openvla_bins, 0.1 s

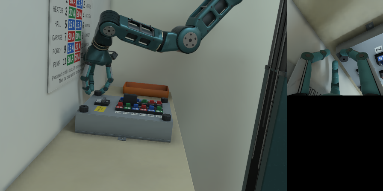R -175 -22 1001, -16 96 23, 46 27 -84, 33, tips 0 -25 153, 21 12 152, -22 13 153. Base. Camera 300, 10 -97 -23

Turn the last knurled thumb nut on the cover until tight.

128 130 117 128 128 128 56 128 128 128 128 128 128 127 129 128 128 128 128
